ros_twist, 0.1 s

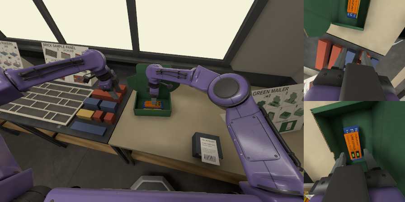R 592 3 894, 1 1 -100, 100 -2 1, 57. L 540 207 998, 11 -16 -98, -99 0 -11, 47. Base. Head 2 50. Camera 128 3 1425, 65 2 -76, 3 -100 0

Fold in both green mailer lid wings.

right_twist: {linear: {x: -0.004, y: -0.150, z: 0.125}, angular: {x: 0.23, y: -0.15, z: 0.01}}
right_gripper: {position: 0.052}
left_twist: {linear: {x: 0.179, y: -0.096, z: 0.064}, angular: {x: -0.10, y: -0.06, z: -0.02}}
left_gripper: {position: 0.047}
cmd_vel: {linear: {x: 0.000, y: 0.000}, angular: {z: 0.00}}
head: {pan: 0.00, tilt: 0.00}
